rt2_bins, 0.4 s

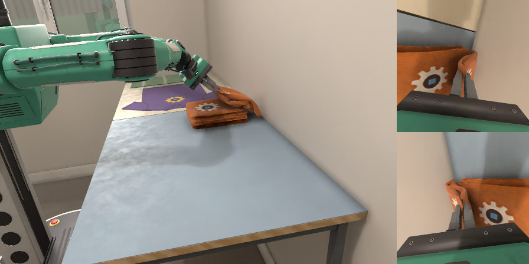R 734 -42 148, 70 1 -71, -71 4 -70, 6. L 742 87 144, 69 -9 -71, 71 -4 70, 7. Base. Camera 457 -1052 428, 17 90 -40, 97 -23 -9

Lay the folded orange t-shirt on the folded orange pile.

0 113 129 114 127 124 128 241 112 129 113 128 125 129 240 128 128 128
